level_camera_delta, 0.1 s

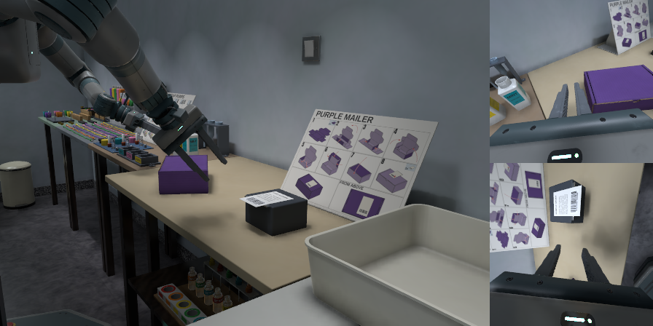R -81 247 1025, 54 77 35, -70 64 -32, 54. L -290 244 1533, 89 46 8, 11 -3 -99, 16. Base. Camera 386, 0 22 98, 100 0 0

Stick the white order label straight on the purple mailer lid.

R514501475501498493500 L500501500500500500500 B500500500
